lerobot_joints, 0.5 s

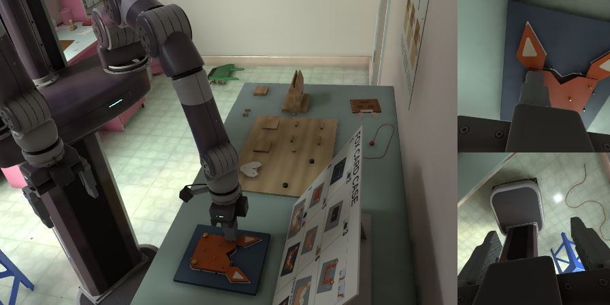R joints -5 7 32 131 0 10 5, 286 -169 222, 0 0 -100, 0 -100 0, 94. L joints -15 60 29 67 0 23 40, 486 76 39, 1 0 -100, 43 -90 1, 0. Torso joints 803. Base. Camera 962 -364 746, -58 57 -59, 75 65 -11
{"right_j1.pos": -5.0, "right_j2.pos": 7.1, "right_j3.pos": 31.9, "right_j4.pos": 131.1, "right_j5.pos": -0.3, "right_j6.pos": 10.0, "right_j7.pos": 5.3, "right_grip.pos": 100, "left_j1.pos": -14.8, "left_j2.pos": 59.6, "left_j3.pos": 29.0, "left_j4.pos": 67.4, "left_j5.pos": -0.1, "left_j6.pos": 23.1, "left_j7.pos": 40.2, "left_grip.pos": 0, "t1.pos": 803.3, "forward.pos": 0.0, "left.pos": 0.0, "turn_left.pos": 0.0}

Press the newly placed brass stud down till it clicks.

{"right_j1.pos": -5.1, "right_j2.pos": 6.9, "right_j3.pos": 31.8, "right_j4.pos": 131.2, "right_j5.pos": -0.3, "right_j6.pos": 10.2, "right_j7.pos": 5.4, "right_grip.pos": 100, "left_j1.pos": -13.7, "left_j2.pos": 56.0, "left_j3.pos": 30.0, "left_j4.pos": 70.4, "left_j5.pos": 0.1, "left_j6.pos": 22.8, "left_j7.pos": 39.0, "left_grip.pos": 0, "t1.pos": 802.4, "forward.pos": -0.1, "left.pos": 0.0, "turn_left.pos": 0.0}
